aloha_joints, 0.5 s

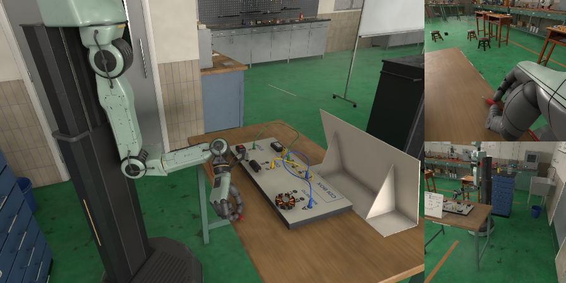R joints -26 -5 110 -48 -98 125, 511 11 4, 54 -7 -84, -13 -99 0, 1, tips 22 39 128, 25 68 130, 8 52 89, -14 48 80. Torso joints 680. Base. Camera 758 -650 700, -40 78 -48, 90 43 -5
[-0.456, -0.089, 1.917, -0.845, -1.712, 2.174, 0.01, 0.022, 0.039, 0.128, 0.025, 0.068, 0.130, 0.008, 0.052, 0.089, -0.014, 0.048, 0.080, 0.680, 0.000, 0.000, 0.000]

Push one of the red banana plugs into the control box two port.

[-0.457, -0.086, 1.937, -0.849, -1.727, 2.157, 0.00, 0.022, 0.047, 0.128, 0.025, 0.062, 0.131, 0.008, 0.053, 0.089, -0.014, 0.048, 0.080, 0.680, 0.000, 0.000, 0.000]
